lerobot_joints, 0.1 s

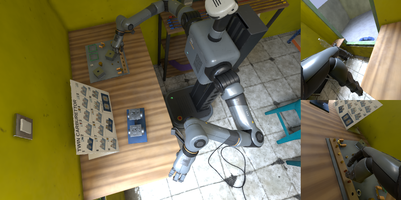R joints 4 76 -8 112 85 -56 -17, 532 -364 54, 0 0 -100, 78 62 0, 5, tips 17 31 123, 25 62 124, 6 44 75, -13 40 67. L joints -15 71 34 130 51 -103 65, 423 509 239, 1 0 -100, -64 -77 0, 96, tips 17 13 122, 29 -106 123, 6 -107 125, -18 -107 121. Torso joints 606. Base. Camera 523 502 1064, -8 -38 -92, -96 29 -3
{"right_j1.pos": 4.2, "right_j2.pos": 75.6, "right_j3.pos": -7.9, "right_j4.pos": 111.8, "right_j5.pos": 85.2, "right_j6.pos": -56.0, "right_j7.pos": -16.9, "right_grip.pos": 5, "right_thumb_x.pos": 17.1, "right_thumb_y.pos": 31.3, "right_thumb_z.pos": 123.3, "right_index_x.pos": 24.9, "right_index_y.pos": 61.9, "right_index_z.pos": 124.3, "right_middle_x.pos": 5.6, "right_middle_y.pos": 43.9, "right_middle_z.pos": 74.6, "right_ring_x.pos": -13.1, "right_ring_y.pos": 40.3, "right_ring_z.pos": 66.9, "left_j1.pos": -14.9, "left_j2.pos": 70.9, "left_j3.pos": 34.4, "left_j4.pos": 129.8, "left_j5.pos": 50.8, "left_j6.pos": -103.2, "left_j7.pos": 64.5, "left_grip.pos": 100, "left_thumb_x.pos": 16.9, "left_thumb_y.pos": 12.6, "left_thumb_z.pos": 122.0, "left_index_x.pos": 29.1, "left_index_y.pos": -106.0, "left_index_z.pos": 123.5, "left_middle_x.pos": 5.6, "left_middle_y.pos": -106.9, "left_middle_z.pos": 124.6, "left_ring_x.pos": -18.0, "left_ring_y.pos": -107.0, "left_ring_z.pos": 121.0, "t1.pos": 606.0, "forward.pos": 0.0, "left.pos": 0.0, "turn_left.pos": 0.0}

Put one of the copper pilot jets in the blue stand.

{"right_j1.pos": 4.3, "right_j2.pos": 75.1, "right_j3.pos": -8.5, "right_j4.pos": 111.5, "right_j5.pos": 84.8, "right_j6.pos": -55.6, "right_j7.pos": -17.2, "right_grip.pos": 7, "right_thumb_x.pos": 17.1, "right_thumb_y.pos": 29.9, "right_thumb_z.pos": 123.6, "right_index_x.pos": 25.5, "right_index_y.pos": 63.0, "right_index_z.pos": 124.5, "right_middle_x.pos": 5.6, "right_middle_y.pos": 44.0, "right_middle_z.pos": 74.8, "right_ring_x.pos": -13.1, "right_ring_y.pos": 40.3, "right_ring_z.pos": 67.6, "left_j1.pos": -14.9, "left_j2.pos": 71.0, "left_j3.pos": 34.4, "left_j4.pos": 129.8, "left_j5.pos": 50.8, "left_j6.pos": -103.2, "left_j7.pos": 64.5, "left_grip.pos": 100, "left_thumb_x.pos": 16.9, "left_thumb_y.pos": 12.6, "left_thumb_z.pos": 122.0, "left_index_x.pos": 29.1, "left_index_y.pos": -106.0, "left_index_z.pos": 123.5, "left_middle_x.pos": 5.6, "left_middle_y.pos": -106.9, "left_middle_z.pos": 124.6, "left_ring_x.pos": -18.0, "left_ring_y.pos": -107.0, "left_ring_z.pos": 121.0, "t1.pos": 606.0, "forward.pos": 0.0, "left.pos": 0.0, "turn_left.pos": 0.0}
